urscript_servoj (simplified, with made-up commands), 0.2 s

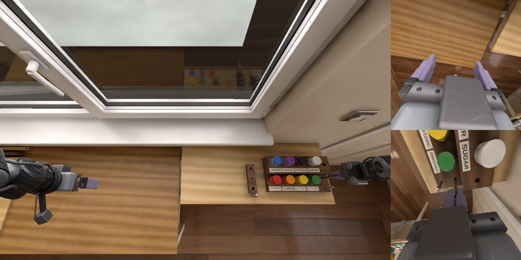R joints 60 68 -122 56 -32 19 1, 312 -681 133, 0 0 -100, 100 0 0, 8. L joints 19 95 -34 141 -77 -9 138, 254 388 386, 0 0 -100, 0 -100 0, 94. Torso joints 699. Base. Head 0 69. Camera 216 0 987, 36 0 -93, 0 -100 0
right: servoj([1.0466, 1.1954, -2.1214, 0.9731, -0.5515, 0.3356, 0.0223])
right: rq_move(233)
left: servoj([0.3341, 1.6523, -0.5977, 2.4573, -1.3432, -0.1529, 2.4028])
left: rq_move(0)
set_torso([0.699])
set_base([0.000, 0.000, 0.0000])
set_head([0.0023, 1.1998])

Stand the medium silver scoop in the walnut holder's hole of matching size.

right: servoj([1.0314, 1.1855, -2.1180, 0.9632, -0.5387, 0.3355, 0.0315])
right: rq_move(255)
left: servoj([0.3338, 1.6527, -0.5982, 2.4569, -1.3421, -0.1527, 2.4022])
set_base([0.000, 0.000, -0.0001])
